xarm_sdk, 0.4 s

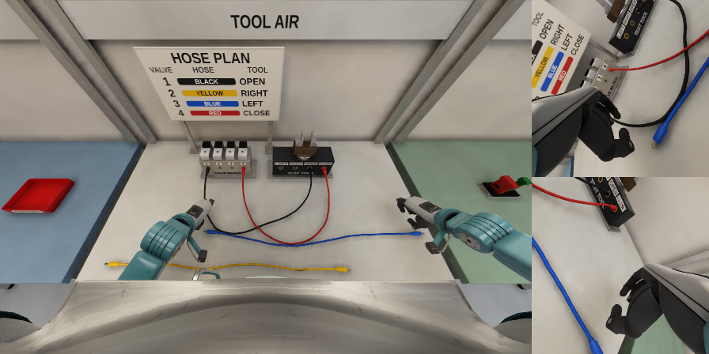R 343 -480 56, 9 -24 -97, 96 26 2, 11, tips 18 29 106, 17 65 108, 7 44 74. L 341 211 56, 18 21 -96, -93 36 -10, 11, tips 17 -28 107, 17 -66 108, 7 -44 74. Base. Head 0 56. Camera 109 0 635, 57 0 -82, 0 -100 0
right.set_servo_cartesian([343.0, -480.0, 56.4, 178.7, 14.5, 104.9])
right.set_gripper_position(98)
right.move_thumb(17.7, 28.5, 106.1)
right.move_index(17.4, 65.5, 108.0)
right.move_middle(6.6, 43.7, 73.9)
left.set_servo_cartesian([341.3, 211.0, 55.9, -174.0, 15.2, -109.4])
left.set_gripper_position(102)
left.move_thumb(17.0, -28.3, 106.7)
left.move_index(17.4, -65.9, 107.7)
left.move_middle(6.6, -43.6, 73.9)
base.move(0.0, 0.0, 0.0)
head.move(0.0, 55.5)

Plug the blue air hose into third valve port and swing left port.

right.set_servo_cartesian([305.4, -536.7, 39.5, 179.9, 15.0, 90.8])
right.set_gripper_position(101)
right.move_thumb(18.0, 27.7, 106.2)
right.move_index(17.1, 65.9, 107.6)
right.move_middle(6.6, 43.8, 74.1)
left.set_servo_cartesian([306.8, 207.6, 40.4, -174.4, 15.3, -96.6])
left.set_gripper_position(99)
left.move_thumb(16.9, -28.3, 106.8)
left.move_index(17.2, -66.1, 107.5)
left.move_middle(6.2, -43.7, 73.7)
